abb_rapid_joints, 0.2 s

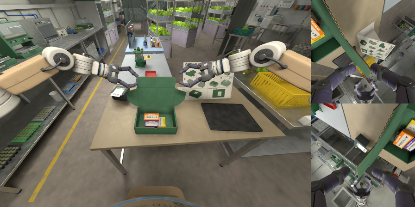R joints 91 39 -78 75 -47 21 -61, 581 -136 315, 38 76 -52, -81 0 -59, 38, tips 0 -32 146, 0 23 147. L joints 88 34 -76 71 -46 18 -64, 592 107 300, 38 -77 -51, 80 -1 60, 25, tips 0 21 146, 0 -21 146. Torso joints 524. Base. Head 0 44. Camera 104 0 597, 72 0 -70, 0 -100 0
T_ROB_R: MoveAbsJ [90.8,39.1,-77.8,75.5,-47.1,20.6,-61.0], vmax, fine, tool0;
T_ROB_R: g_MoveTo 38.4;
T_ROB_R: Set_thumb [0.0,-31.8,146.0];
T_ROB_R: Set_index [0.0,23.3,146.6];
T_ROB_L: MoveAbsJ [87.6,34.0,-75.7,71.4,-46.4,18.2,-64.4], vmax, fine, tool0;
T_ROB_L: g_MoveTo 25.3;
T_ROB_L: Set_thumb [0.0,21.4,146.3];
T_ROB_L: Set_index [0.0,-20.5,146.4];
Set_torso [524.5];
Set_base [0.0,0.0,0.0];
Set_head [0.0,44.1];

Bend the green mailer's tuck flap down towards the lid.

T_ROB_R: MoveAbsJ [88.9,35.9,-78.2,74.2,-44.2,18.0,-62.0], vmax, fine, tool0;
T_ROB_R: g_MoveTo 27.5;
T_ROB_R: Set_thumb [0.0,-24.8,146.0];
T_ROB_R: Set_index [0.0,19.5,146.1];
T_ROB_L: MoveAbsJ [87.0,32.8,-76.0,70.7,-45.2,17.5,-65.0], vmax, fine, tool0;
T_ROB_L: g_MoveTo 25.8;
T_ROB_L: Set_thumb [0.0,21.6,146.3];
T_ROB_L: Set_index [0.0,-20.9,146.5];
Set_head [-0.1,44.0];
